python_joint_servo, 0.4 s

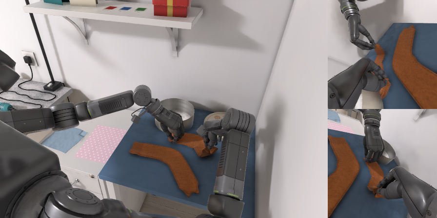R joints 52 41 -18 89 69 -87 -27, 568 -294 72, 2 2 -100, 69 72 3, 0, tips 15 39 125, 22 50 126, 5 50 126, -13 47 122, -27 49 110. L joints 70 -1 -56 64 67 -63 -37, 572 -144 25, 15 -11 -98, -11 99 -12, 2, tips 14 -38 124, 21 -54 126, 4 -55 125, -13 -53 122, -29 -57 110. Torso joints 198. Base. Camera -32 -460 681, 69 41 -60, 52 -86 0
right.servo_j([0.909, 0.715, -0.306, 1.546, 1.211, -1.512, -0.478])
right.gripper.move(0.000)
right.move_thumb(0.015, 0.039, 0.125)
right.move_index(0.022, 0.050, 0.126)
right.move_middle(0.005, 0.050, 0.126)
right.move_ring(-0.013, 0.047, 0.122)
right.move_little(-0.027, 0.049, 0.110)
left.servo_j([1.222, -0.011, -0.978, 1.121, 1.173, -1.100, -0.652])
left.gripper.move(0.002)
left.move_thumb(0.014, -0.038, 0.124)
left.move_index(0.021, -0.054, 0.126)
left.move_middle(0.004, -0.055, 0.125)
left.move_ring(-0.013, -0.053, 0.122)
left.move_little(-0.029, -0.057, 0.110)
torso.move(0.198)
base.move(0.000, 0.000, 0.000)

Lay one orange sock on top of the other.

right.move_thumb(0.017, 0.058, 0.118)
right.move_index(0.021, 0.041, 0.122)
right.move_middle(0.005, 0.044, 0.123)
left.gripper.move(0.024)
left.move_thumb(0.015, -0.027, 0.125)
left.move_index(0.021, -0.067, 0.126)
left.move_middle(0.004, -0.066, 0.126)
left.move_ring(-0.013, -0.066, 0.122)
left.move_little(-0.027, -0.069, 0.109)
